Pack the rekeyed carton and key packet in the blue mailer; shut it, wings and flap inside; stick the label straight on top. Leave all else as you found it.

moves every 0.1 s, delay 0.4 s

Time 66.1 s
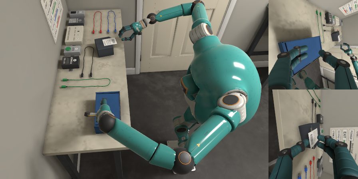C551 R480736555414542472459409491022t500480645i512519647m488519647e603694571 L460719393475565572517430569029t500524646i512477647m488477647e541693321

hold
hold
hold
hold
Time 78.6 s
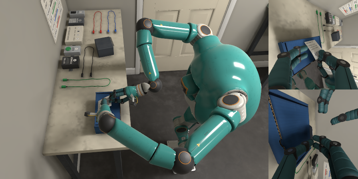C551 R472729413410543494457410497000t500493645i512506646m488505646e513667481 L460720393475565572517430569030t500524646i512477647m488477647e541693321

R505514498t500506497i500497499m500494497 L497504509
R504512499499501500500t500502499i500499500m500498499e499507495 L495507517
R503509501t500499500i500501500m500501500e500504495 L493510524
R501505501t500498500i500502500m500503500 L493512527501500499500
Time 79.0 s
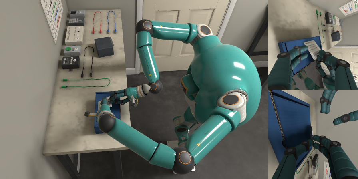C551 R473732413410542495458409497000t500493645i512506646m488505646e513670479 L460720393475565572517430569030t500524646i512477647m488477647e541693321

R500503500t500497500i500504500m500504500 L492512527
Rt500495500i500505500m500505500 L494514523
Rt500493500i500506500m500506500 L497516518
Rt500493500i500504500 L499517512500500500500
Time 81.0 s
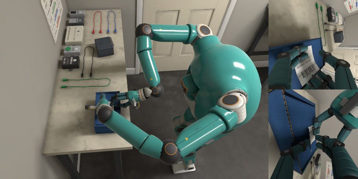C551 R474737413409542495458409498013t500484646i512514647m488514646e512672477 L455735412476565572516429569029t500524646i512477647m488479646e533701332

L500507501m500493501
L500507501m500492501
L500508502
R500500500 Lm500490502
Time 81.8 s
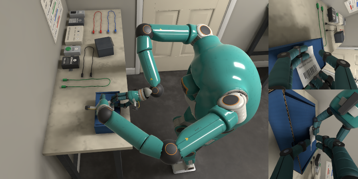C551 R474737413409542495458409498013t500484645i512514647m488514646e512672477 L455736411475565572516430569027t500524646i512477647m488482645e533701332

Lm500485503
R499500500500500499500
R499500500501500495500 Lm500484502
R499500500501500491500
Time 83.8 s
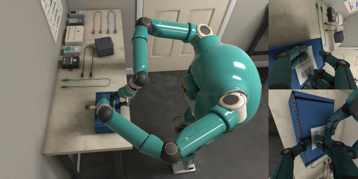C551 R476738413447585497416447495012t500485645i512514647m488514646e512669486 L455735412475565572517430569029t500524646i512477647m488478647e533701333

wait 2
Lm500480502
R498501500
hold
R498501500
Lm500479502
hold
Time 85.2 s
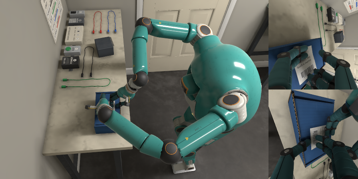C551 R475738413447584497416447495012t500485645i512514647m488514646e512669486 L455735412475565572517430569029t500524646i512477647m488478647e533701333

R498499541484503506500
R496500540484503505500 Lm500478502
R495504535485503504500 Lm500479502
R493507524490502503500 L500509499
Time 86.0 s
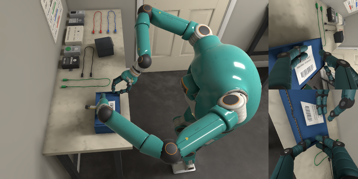C551 R475737437436573476423439519012t500485645i512514647m488514646e517673523 L455735412475565572517430569029t500524646i512477647m488477647e533701332

Rt500495503
Rt500493503
Rt500492504
Rt500491504
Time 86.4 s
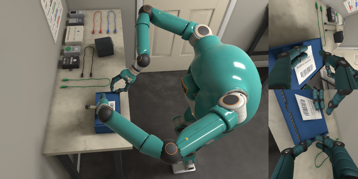C551 R473739438435572474424439521008t500489643i512514647m488514646e517675524 L455735412475565572517429569030t500524646i512477647m488477647e533701333

Rt500490504
Rt500489504 Lm500480503
Rt500488504
Rt500487505
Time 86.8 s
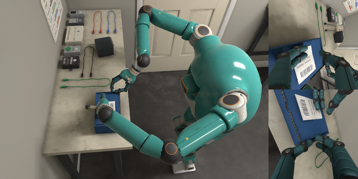C551 R473739438435572474424439521007t500490643i512514647m488514646e517675524 L455735412475565572517429569030t500524646i512477647m488477647e533701333

Rt500486505 L504508499
Rt500486505 L512505500
Rt500485505 L520504500m500481502
L525505500
Rt500484505 L528506502m500484502
L527505503m500486502
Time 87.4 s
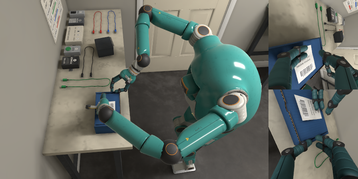C551 R473739438435571474424439521008t500488644i512514647m488514646e517675524 L457735412475565572517429569031t500524646i512477647m488475648e534701331

Rt500483504 L519504509m500488501
L508504517m500490501
Rt500483504 L494504518m500492501
R499508500t500483505 L481504511m500494501
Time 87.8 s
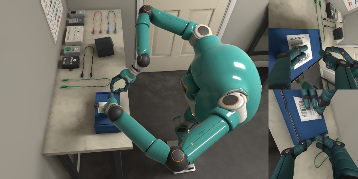C551 R473739438435571474424438521009t500488645i512514647m488514646e517675524 L467734413475565572517430569032t500524646i512477647m488471648e538700325

Rt500483505 L473503503m500496501
Rt500482505 L471503500m500496501
L471502498m500497500
L473502495m500497500
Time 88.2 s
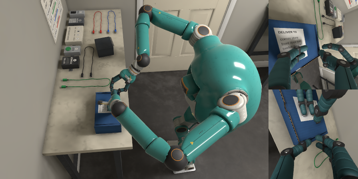C551 R473739438435571474424438521011t500486645i512514647m488514646e517675524 L467734418476565572516430569033t500524646i512477647m488471648e536700328

L481503489m500497500
L491502480m500497501
Rt500483504 L498502474m500498501
L502502474
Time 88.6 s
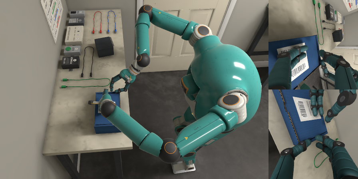C551 R473738438435571474424438521011t500486645i512514647m488514646e517675524 L456734417476565572516429569031t500524646i512477647m488473647e532702335

L510503482m500498500
L519502492
L525503499m500498500
Rt500484505 L526502501
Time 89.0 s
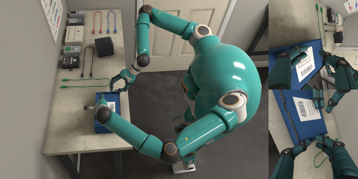C551 R473738438435571474424438521011t500486645i512514647m488514646e517675524 L454734408476565572516429569030t500524646i512477647m488475647e534703332

L525502501
L522502501m500499501
L515502501
hold
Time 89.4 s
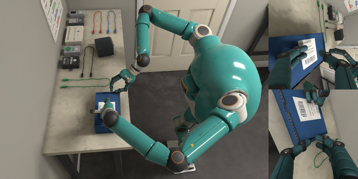C551 R473738438435571474424438521011t500486645i512514647m488514646e517675524 L463735406475565572516429569030t500524646i512477647m488476647e538703325

L500502500m500499500
Rt500484504 Lm500500499
hold
R500505500t500485504 L499498499t500509500i500491500m500490500
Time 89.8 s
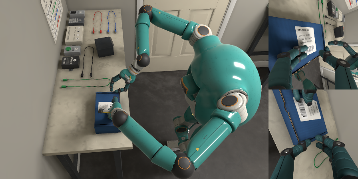C551 R473738438435571474424438521011t500486645i512514647m488514646e517675524 L471735407475565572516430569030t500524646i512477647m488476647e544702319

R500499501t500484504i500501500m500501500 L500492498t500513500i500487500m500484500
R504490505498501498500t500474503i500510500m500509500e506489509 L502485491500500502500m500486500
R509480511494501498500t500467500i500517500m500516500 L505479483498500505500m500494500
R514473517490502498500t500472498 L508478472497500507500m500499500
R517471523487503498500t500496498 L511481464496500509500m500502500
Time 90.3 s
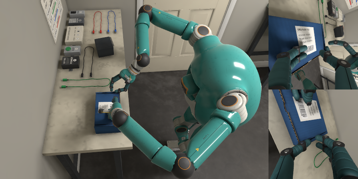C551 R472738438435572474424439521014t500483646i512514647m488514646e517674524 L471734406476565572516429569043t500530646i512471647m488469647e544702319

R517475524486504498500t500511499 L513483458495499510500
R515480520488503498500t500515499 L513484456495499511500
R511486514491502498500t500511499 L513486457495500510500e536482478
R506492508495501498500 L512487460495500509500
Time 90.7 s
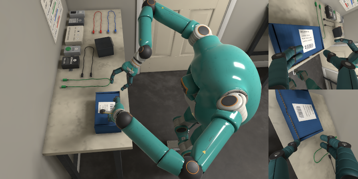C551 R478727445436569467423444532060t500452646i512529647m488529646e526669536 L474725395469565569523434572055t500537646i512464647m488463647e552696311

L509489468496500507500
R500500501499500500500 L506494478498500505500
L502497488499500503500
hold
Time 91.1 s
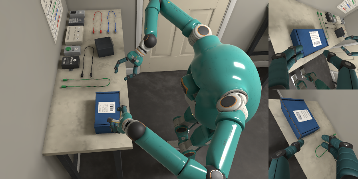C551 R483720451436566460423451541046t500468645i512531647m488530646e535668547 L480718377458565564532445577055t500537646i512464647m488464647e567689301

hold
L500501500
hold
hold
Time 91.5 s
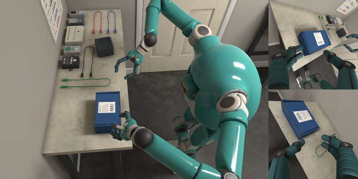C551 R483720452436565459423451542045t500468645i512531647m488530646e535668548 L481716371454564562535448578055t500537646i512464647m488464647e573686299

hold
hold
hold
L500502500
R501500500
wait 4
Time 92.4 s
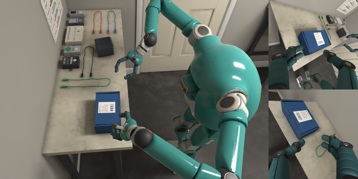C551 R483720452436565459423451542045t500468645i512531647m488530646e535668548 L481716371455564562534448578055t500537646i512464647m488464647e573686299

hold
hold
hold
hold
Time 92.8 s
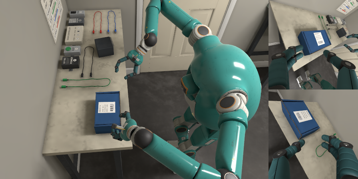C551 R483720452436565459423451542045t500468645i512531647m488530646e535668548 L481716371455564562534448578055t500537646i512464647m488464647e573686299

hold
hold
hold
hold
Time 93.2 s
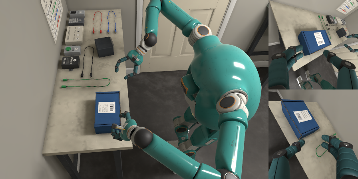C551 R483720452436565459423451542045t500468645i512531647m488530646e535668548 L481716371455564562534448578055t500537646i512464647m488464647e573686299

done
